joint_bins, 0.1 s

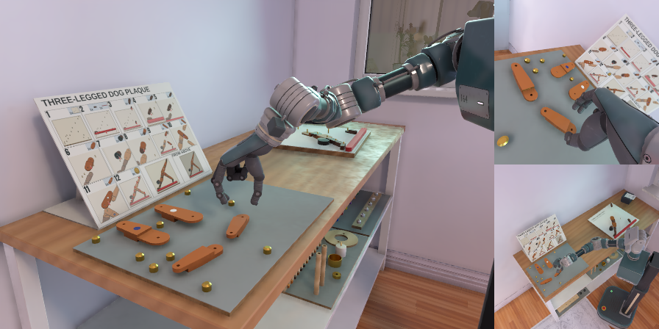R joints 65 -4 -72 74 25 -92 73, 588 167 73, -1 -1 -100, 99 -11 -1, 46, tips 15 16 125, 24 77 125, 7 78 126, -10 40 66, -22 39 60. Torso joints 653. Base. Camera 492 859 368, 11 -95 -31, -99 -11 0

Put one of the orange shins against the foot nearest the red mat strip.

130 127 121 125 132 131 134 123 128 128 128 128 128 128 128 128 128 128 128 128 128 128 128 128 128 128 128
